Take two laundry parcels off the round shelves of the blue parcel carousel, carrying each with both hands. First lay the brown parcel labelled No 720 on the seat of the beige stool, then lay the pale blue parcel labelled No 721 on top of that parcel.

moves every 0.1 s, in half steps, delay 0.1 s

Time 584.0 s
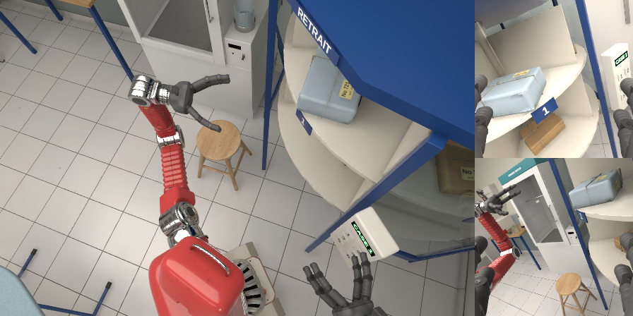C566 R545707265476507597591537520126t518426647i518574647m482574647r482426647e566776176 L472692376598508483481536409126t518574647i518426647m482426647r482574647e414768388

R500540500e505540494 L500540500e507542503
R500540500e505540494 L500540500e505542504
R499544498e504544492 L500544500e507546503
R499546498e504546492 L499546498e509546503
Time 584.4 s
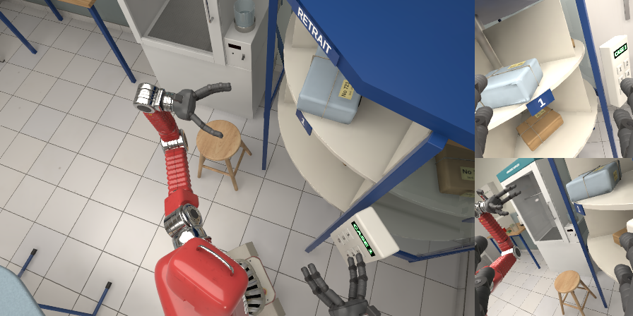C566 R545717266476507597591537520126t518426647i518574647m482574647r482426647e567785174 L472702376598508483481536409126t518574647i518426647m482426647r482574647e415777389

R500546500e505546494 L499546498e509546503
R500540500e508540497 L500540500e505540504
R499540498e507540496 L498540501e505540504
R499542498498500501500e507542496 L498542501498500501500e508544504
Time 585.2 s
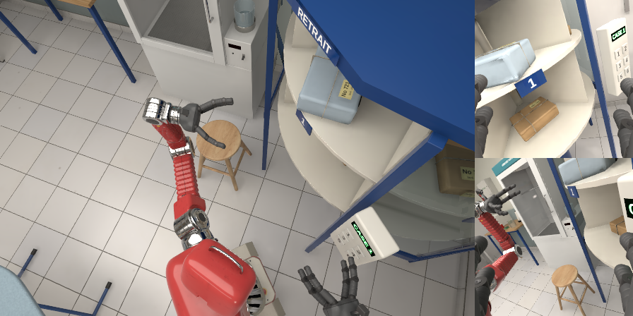C566 R545736266476508597591537519126t518426647i518574647m482574647r482426647e570803172 L473721376598508483481535408126t518574647i518426647m482426647r482574647e418797390

R500536500e507538496 L499536498e508536504
R500536500e507536496 L500536500e505536504
R498538501e507538496 L498538501e508540504
R499536498e507538496 L497536499e508538504
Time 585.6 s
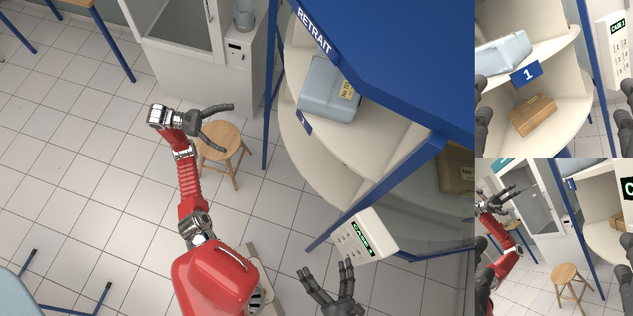C566 R545744266476507597591537519126t518426647i518574647m482574647r482426647e571811171 L473729376598508483481535408126t518574647i518426647m482426647r482574647e420805391

R499534498e507536496 L499534498e508536504
R499532498e508534494 L499532498e506534505
R497536499e508536494 L499536498e509538506
R498538501e509538496 L499538498e509538506
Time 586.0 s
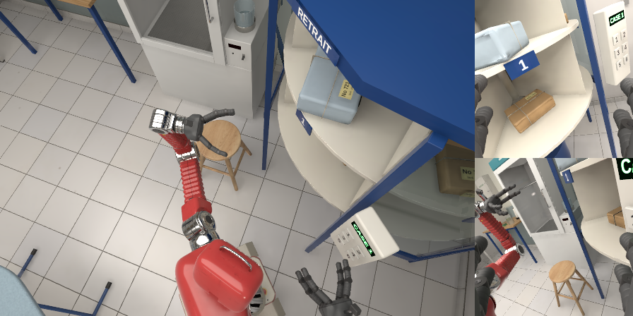C566 R545752265476507597591537519126t518426647i518574647m482574647r482426647e573818170 L473737376598508483481535409126t518574647i518426647m482426647r482574647e421812392

R500536500e509538496 L500538500e508538504
R497536499e508536494 L497536499e508538504
R496536498e507536493 L497536499e511536505
R496536498e508536494 L497536499e511536505
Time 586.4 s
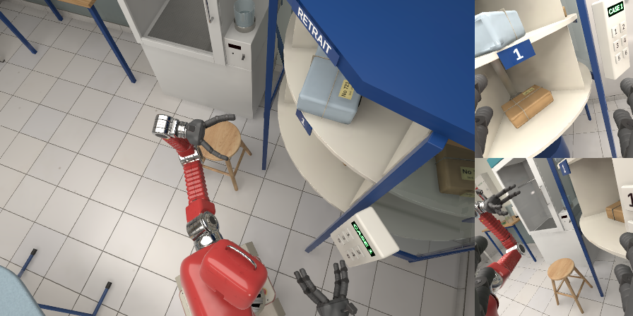C566 R545761266476508597591537519126t518426647i518574647m482574647r482426647e575825169 L472746376598508483481535408126t518574647i518426647m482426647r482574647e423821393

R499532498e509532492 L497534499e509536506
R497530499e510528493 L496530498e506532505
R496526498502500499500e512526497 L496526498e504528507
R497518499e512518497 L496518498502500499500e502520506
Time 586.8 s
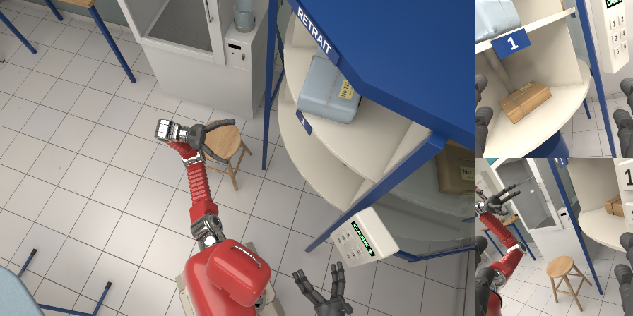C566 R545769265476507597591537519126t518426647i518574647m482574647r482426647e576832168 L472754376598508483481535408126t518574647i518426647m482426647r482574647e425829394

R496510498e505508494 L496510498
Re498500494
R496498498 L496500498
hold
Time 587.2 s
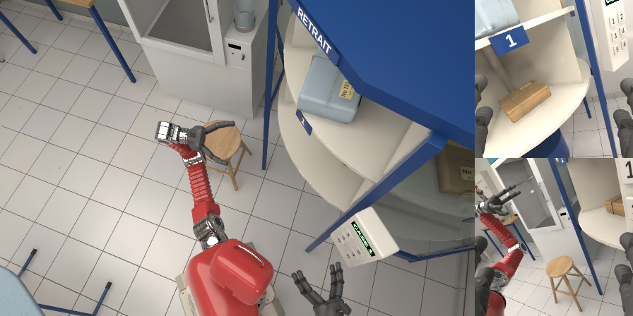C566 R544770265476507597591537520126t518426647i518574647m482574647r482426647e578834167 L471755375598508483481536409126t518574647i518426647m482426647r482574647e425831395

hold
hold
E501499
E516485
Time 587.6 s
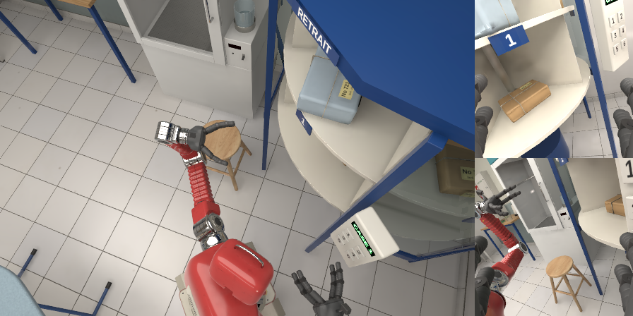C566 R544771265476507597591537520126t518426647i518574647m482574647r482426647e578834166 L472756375598508483481536409126t518574647i518426647m482426647r482574647e425831395

E540461
E562440
E566436
E549453
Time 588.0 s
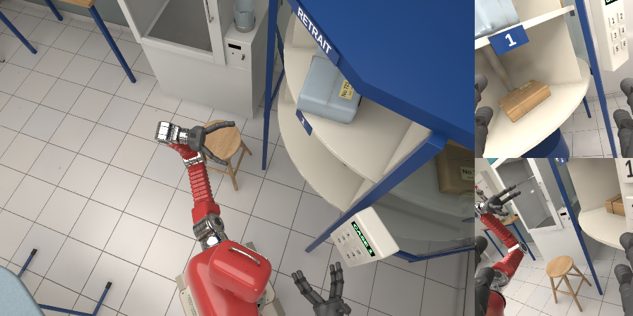C566 R544771265476507597591537520126t518426647i518574647m482574647r482426647e578834166 L472756375598508483481536409126t518574647i518426647m482426647r482574647e425831395

hold
hold
hold
hold
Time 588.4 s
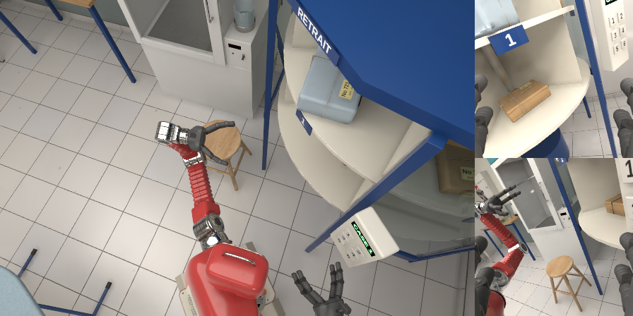C566 R544771265476507597591537520126t518426647i518574647m482574647r482426647e578834166 L472756375598508483481536409126t518574647i518426647m482426647r482574647e425831395

hold
hold
L517506516498500501500t500499500i500502500m500502500r500498500
L541514531494500502500t500495500i500505500m500505500r500495500
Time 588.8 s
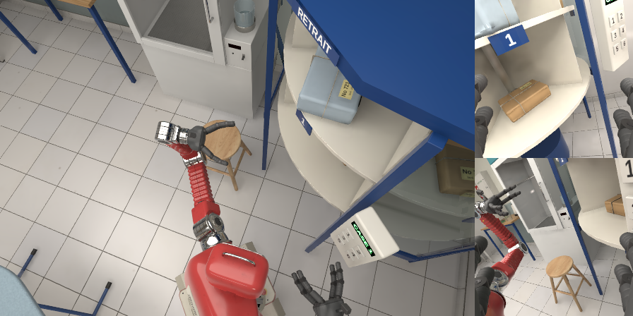C566 R544771265476507597591537520126t518426647i518574647m482574647r482426647e578834166 L472756376598508483481536409126t518574647i518426647m482426647r482574647e425831395

L564522545492502502500t500492500i500508500m500508500r500492500
L579524547492502502500t500490500i500510500m500510500r500490500
L589524544493502504500t500497501i500505501m500505501r500495501
L593522538495502504500t500489502i500518503m500518503r500482503
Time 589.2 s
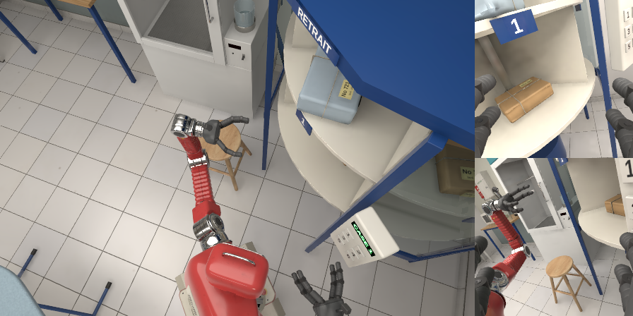C566 R544771265476507597591537520126t518426647i518574647m482574647r482426647e578834166 L487761385598509481479531407113t518565647i518436647m482436647r482564647e429837395

L595520530497502503500t500502500i500501500m500501500r500499500
L598518527496502501500t500500499i500500499m500500499r500500499
L599514522496502499500t500502499i500496499m500496499r500504499
L599514522494500500500t500489501i500516501m500516501r500484501
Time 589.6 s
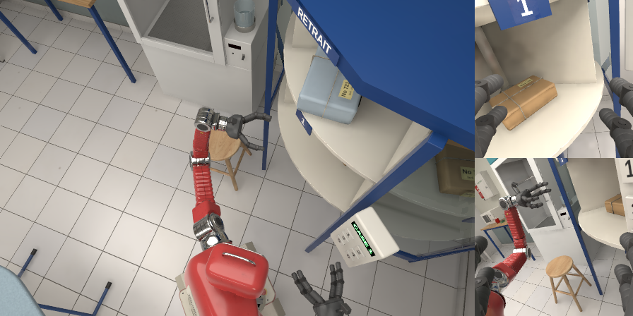C566 R544771265476507597591537519126t518426647i518574647m482574647r482426647e578834166 L508766391597511478476527407107t518564647i518440648m482440648r482560648e430838395

L597512529491498499500t500499499i500499499m500499499r500501499
L594512534487496498500t500501499
L591514543483492499500e512480507
L585518551479488500500e519482507
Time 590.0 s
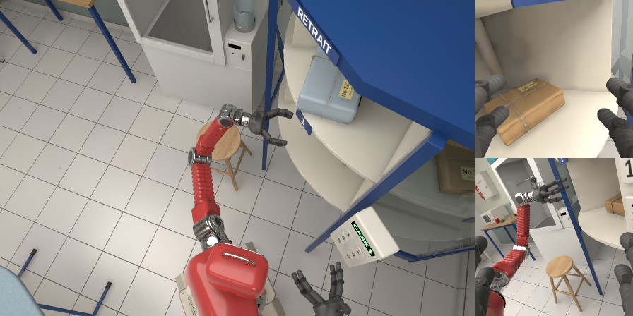C566 R544771265476507597591537519126t518426647i518574647m482574647r482426647e578834166 L530770398597510479477519405103t518561647i518442647m482442647r482558647e431833396

L582522556476486503500e531490507
L582526556475484506500
L584528550477484507500
L584530541478484509500
